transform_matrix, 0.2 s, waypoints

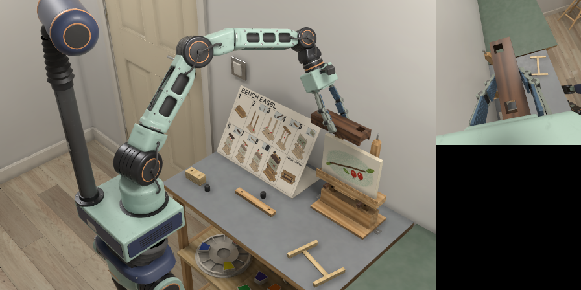R 605 -275 408, -1 -58 -82, -100 2 0, 56. Base. Camera -599 -1084 1350, 53 61 -58, 74 -68 -4
matrix: -0.014 -1.000 -0.009 0.605 -0.818 0.016 -0.576 -0.275 0.576 -0.001 -0.818 0.408; gripper: 0.056
base: 0.000 0.000 0.000

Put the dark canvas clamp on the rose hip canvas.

matrix: -0.015 -1.000 -0.005 0.611 -0.814 0.015 -0.581 -0.301 0.581 -0.004 -0.814 0.423; gripper: 0.047
base: -0.001 0.000 0.000
